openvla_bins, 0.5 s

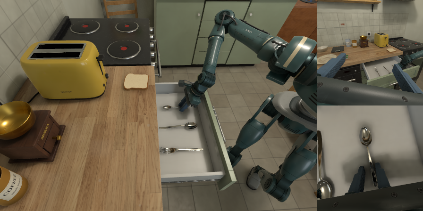R 122 8 872, -44 59 68, -6 -77 63, 25. L 515 78 272, -96 -17 22, 28 -56 78, 110. Camera 697, 2 -63 -78

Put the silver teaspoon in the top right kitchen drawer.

130 100 94 128 128 129 82 128 128 128 128 128 128 255
